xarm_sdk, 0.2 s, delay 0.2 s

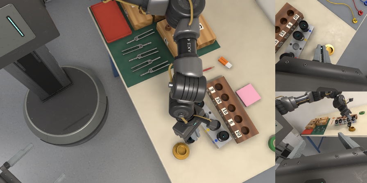R 487 -55 300, -28 92 -28, 96 26 -12, 110. L 666 379 118, 49 12 -87, 24 -97 0, 5. Camera 658 132 1014, -26 18 -95, 57 82 0
right.set_servo_cartesian([487.3, -54.8, 299.7, -157.2, -72.3, 83.2])
right.set_gripper_position(850)
left.set_servo_cartesian([665.6, 378.8, 117.6, 180.0, -30.0, 13.8])
left.set_gripper_position(37)

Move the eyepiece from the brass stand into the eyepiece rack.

right.set_servo_cartesian([487.9, -55.1, 299.5, -157.1, -72.3, 83.1])
left.set_servo_cartesian([667.2, 376.0, 96.5, 180.0, -30.0, 13.8])
left.set_gripper_position(482)
